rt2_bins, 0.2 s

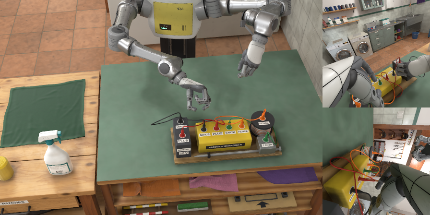R 823 198 174, 82 22 -53, -22 97 7, 11, tips 17 32 122, 18 70 124, 7 47 80, -11 43 71. L 704 352 296, 1 -38 -93, -100 0 0, 11, tips 16 -31 122, 18 -70 124, 7 -47 80, -11 -43 71. Base. Camera 1958 244 1459, -66 -12 -74, -14 99 -4

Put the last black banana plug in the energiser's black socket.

0 125 114 158 128 128 128 229 128 127 128 128 128 128 128 128 128 128 128 128 128 128 128 128 128 128 229 128 128 128 128 128 128 128 128 128 128 128 128 128 128 128
